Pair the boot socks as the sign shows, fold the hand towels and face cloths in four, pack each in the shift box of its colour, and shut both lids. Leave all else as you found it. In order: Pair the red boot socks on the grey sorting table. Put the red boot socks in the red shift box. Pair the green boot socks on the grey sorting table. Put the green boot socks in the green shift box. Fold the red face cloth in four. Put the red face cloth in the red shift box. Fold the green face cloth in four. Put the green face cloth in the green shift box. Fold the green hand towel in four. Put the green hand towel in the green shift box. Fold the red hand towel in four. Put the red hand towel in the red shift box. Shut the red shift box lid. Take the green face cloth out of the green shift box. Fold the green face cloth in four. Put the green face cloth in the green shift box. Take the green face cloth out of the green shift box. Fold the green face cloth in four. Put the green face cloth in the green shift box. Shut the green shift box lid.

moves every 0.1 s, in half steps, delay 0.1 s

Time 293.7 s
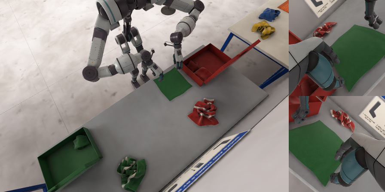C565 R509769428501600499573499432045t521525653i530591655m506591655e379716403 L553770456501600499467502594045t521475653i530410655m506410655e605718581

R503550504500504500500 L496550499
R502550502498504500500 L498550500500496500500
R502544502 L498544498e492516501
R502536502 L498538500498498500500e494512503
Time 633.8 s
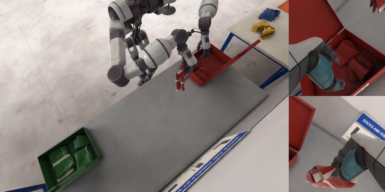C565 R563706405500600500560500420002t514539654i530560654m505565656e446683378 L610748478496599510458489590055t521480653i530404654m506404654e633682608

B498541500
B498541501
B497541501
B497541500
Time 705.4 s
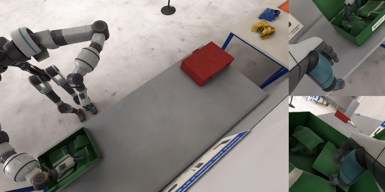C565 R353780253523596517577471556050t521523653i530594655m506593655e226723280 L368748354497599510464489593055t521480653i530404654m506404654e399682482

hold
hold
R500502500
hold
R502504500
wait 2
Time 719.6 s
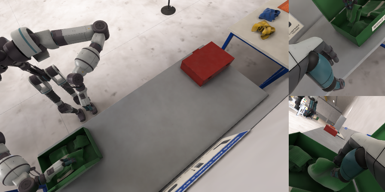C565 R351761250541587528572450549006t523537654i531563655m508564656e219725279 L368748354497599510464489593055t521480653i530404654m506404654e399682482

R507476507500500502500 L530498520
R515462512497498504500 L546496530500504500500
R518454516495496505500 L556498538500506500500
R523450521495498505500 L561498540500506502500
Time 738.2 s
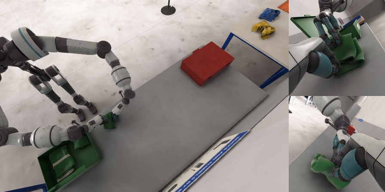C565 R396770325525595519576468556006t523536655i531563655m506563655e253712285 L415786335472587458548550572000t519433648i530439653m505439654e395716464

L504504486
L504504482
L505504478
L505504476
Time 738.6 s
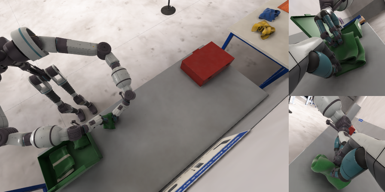C565 R396770325525595519576468556006t523536655i531563655m506563655e253712285 L416787331472587458548550572000t519433648i530439653m505439654e394717461

L507504477
L509502477
L509500479
L509498479
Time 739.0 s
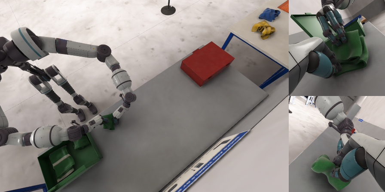C565 R396770325525595519576468556006t523536655i531563655m506563655e253712285 L418786327472587458548550572000t519433648i530439653m505439654e395719456

L507498479
L507498481
L506500485
L504502484
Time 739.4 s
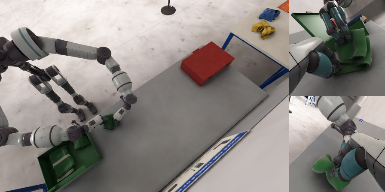C565 R396770325525595519576468556006t523536655i531563655m506563655e253712285 L419786323472587458548550572000t519433648i530439653m505439654e394720451

L502502488
L501502492
L501502496
L500502498
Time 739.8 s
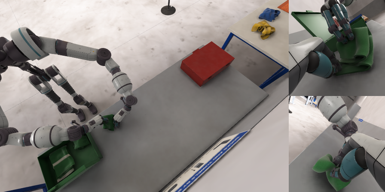C565 R396770325525595519576468556006t523536655i531563655m506563655e253712285 L419786321472587458548550572000t519433648i530439653m505439654e394721449

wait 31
R500502500
R500506498500502500500
R500510498
R500512498500502498500
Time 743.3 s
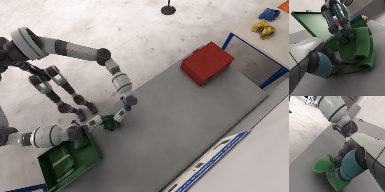C565 R396771325526595519577468556006t523536655i531563655m506563655e253712285 L419786321472587458548550572000t519433648i530439653m505439654e394721449

R501512496500502498500
R501512496502504498500
R502512498
R500512498500502498500
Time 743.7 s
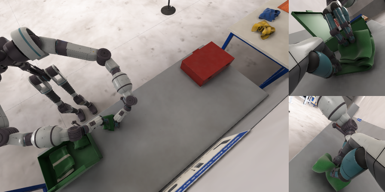C565 R396774325527594519577467554006t523536655i531563655m506563655e252715286 L419786321472587458548550572000t519433648i530439653m505439654e394721449

R500510498500504498500
R501512496500504498500
R500514498500504498500
R500514498
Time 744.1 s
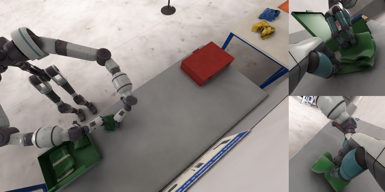C565 R396776324529594519578465552006t523536655i531563655m506563655e251717286 L419786321472587458548550572000t519433648i530439653m505439654e394721449

R500512498502502498500
R501512496502504498500
R501512496500504498500
R500510498500504498500
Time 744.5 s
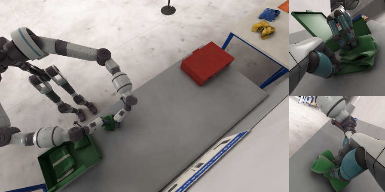C565 R396779324530593519579464550006t522537655i531563655m506563655e250719287 L419786321472587458548550572000t519433648i530439653m505439654e394721449

R500510500
R500508498
R500506498500500498500
hold
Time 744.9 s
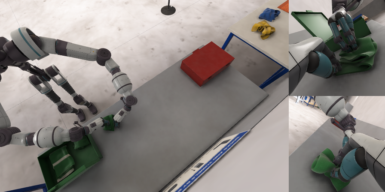C565 R396780323532593519579463549006t522537655i531563655m506563655e249720287 L419786321473587458548550572000t519433648i530439653m505439654e394721449

hold
hold
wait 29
R500504500502500502500i498477489
R500502500t502529490i498486494m500495496
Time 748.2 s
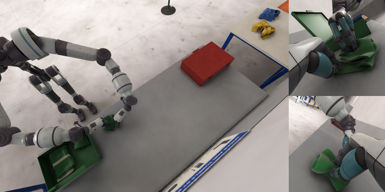C565 R396780323532593519579463549006t522537655i531563655m506563655e249720287 L419786321472587458548550572000t519433648i530439653m505439654e394721449

R502500500499500504500t500509496i499507500m500513500
R500500500t500492499i500521500m500522500e507482495
R500498500499502504500t499488499i501524499m501519499e505482495
R500498498t499486500i501522498m501519499e504488497
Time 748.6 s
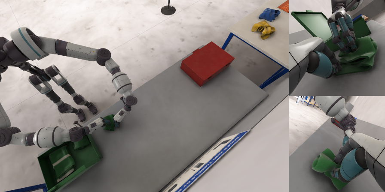C565 R396780323530594519580465549021t522536653i529576656m506579655e250718287 L420786320472587458548550572000t519433648i530439653m505439654e394721449

R500496500500500502500t499492500i500511499m500509499
R500498500t500498500i500502500m500504500
Rt500501500m500499500
Ri500497500
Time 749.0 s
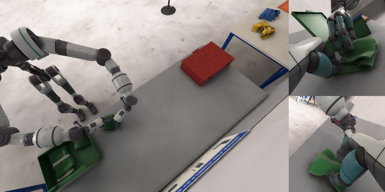C565 R396779323529594518580466548045t521525653i530591654m506591654e251717286 L419786321472587458548550572000t519433648i530439653m505439654e394721449

Rm500499500
Ri500499500
hold
Rt501505500i500498500m500499500
R500494500498500502500t501508499i500495499m500498499 L504492501502498498500t505495497i499509495m501503497
R500486500497502504500i500496499 L507480505504496497500t503518504i500490500m500488501
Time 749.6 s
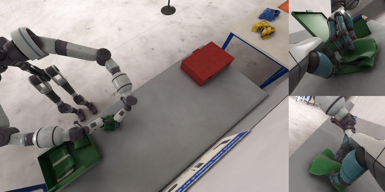C565 R396779323528594518581466549038t522530653i530587654m506589654e251716286 L420786321473587459548549573000t519432648i530438653m505439654e394720450

R500474500495504505500t500503500m500498500 L513464510506490497500t503531506i501474503m499476501
R498468500495504509500t500499500 L514456514507486495500t502540507i501471503m499473502
R496460501494508511500i500501501 L514454514509482493500t501540508i499475503m500476503
R494454501494512511500t499494501i500504501m500502501 L510460513513480494500t501538509i499477504
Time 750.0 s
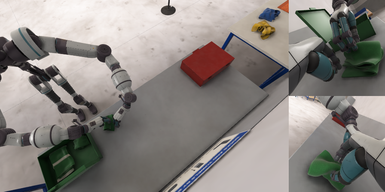C565 R395772323523596513584473546033t522532653i530585654m506587654e253706283 L423778323480590462542543580024t521460652i532415655m504415655e397713457

R488452498495516509500i500504501e503412474 L509468511513476496500t501515501i498494500m502494500e513450540
R490468497497512506500e498436482 L505480505508482497500i499497500
R494488497500506502500 Lt501504500
L500502500500498500500m500499500
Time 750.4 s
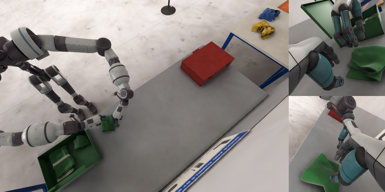C565 R393766323520598509589478540041t521527654i530589655m506589655e253693279 L424773325487593466533537587044t521474653i530410655m506410655e399706463

hold
hold
hold
R488486496500506502500 L499496504504494499500t500499500i500501500
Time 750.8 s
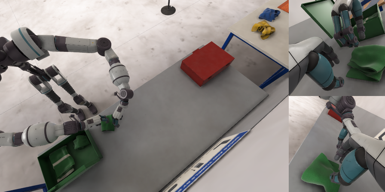C565 R394766323520598509589478539041t521527654i530589655m506589655e253693279 L424773325487593466532537587045t521475653i530409655m506409655e399706463

R477470491499514504500t500498500i500502500m500502500 L501496506506486499500m500501500
R468452486497522506500 L501492508508478497500
R460450485497528508500 L497494510512472498500
R456446482499530510500 L497492510512470498500m500501500
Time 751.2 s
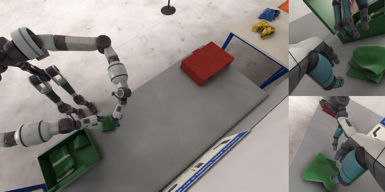C565 R386756319517599504596483523045t521525654i530591655m506591655e248680274 L425772327493596472517529594043t521474653i530410655m506410655e399700468

R456454482499530510500 L497496508513470496500
R458460482499530510500 L497498504513472496500
R460466481499530510500 L496498503512472498500
R460472483499530508500e475476491 L494500503510472499500
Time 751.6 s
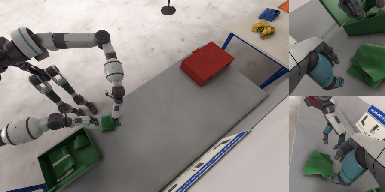C565 R377749315511599501599489504045t521525654i530591655m506591655e241674271 L424772328500598479499521598043t521474653i530410655m506411655e401693470

R462474483499530506500 L494500501510474501500
R462476485501532506500 L494500499508476501500
R462482483503532508500 L490504497510476501500e503494492
R462482483501530506500 L489504494510474501500
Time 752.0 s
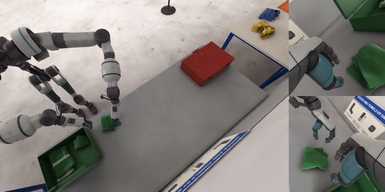C565 R369744311507600500598493480045t521525654i530591655m506591655e235671269 L422772328502599486481514597043t521474653i530410655m506411655e401691469

R464482483501530506500 L487506492510474501500
R464486485501532506500e490484497 L485510492508476501500
R465488487501530508500 L481508489508476501500
R469492488501528508500 L483510490508478501500
